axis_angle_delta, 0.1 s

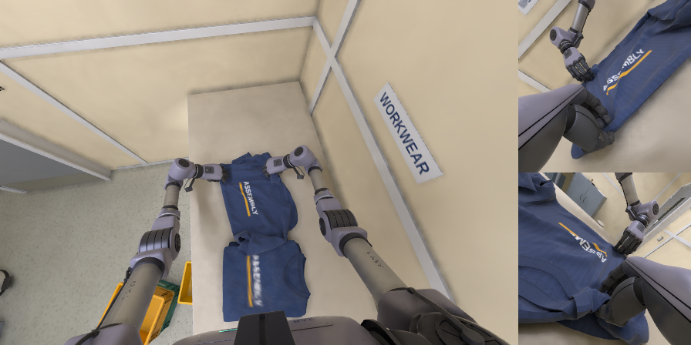R 523 -104 29, 8 10 -99, -1 99 10, 14, tips 15 32 124, 22 61 125, 5 61 125, -12 61 122, -31 63 109. L 521 160 27, 7 -11 -99, 0 99 -11, 15, tips 15 -32 124, 22 -61 125, 5 -62 125, -12 -62 122, -31 -63 110. Base. Camera 216 -6 868, 36 -4 -93, -11 -99 0

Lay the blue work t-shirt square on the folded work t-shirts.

right position: 0.0 0.0 0.0; gripper: 2.2; thumb: 0.0 -0.5 0.0; index: 0.0 0.5 0.0; middle: 0.0 0.5 0.0; ring: 0.0 0.5 0.0; little: -0.1 0.4 0.0
left position: 0.0 0.0 0.0; gripper: 1.9; thumb: 0.0 0.3 0.0; index: 0.0 -0.4 0.0; middle: 0.0 -0.4 0.0; ring: 0.0 -0.4 0.0; little: -0.1 -0.3 0.0
base: 0.0 0.0 0.0
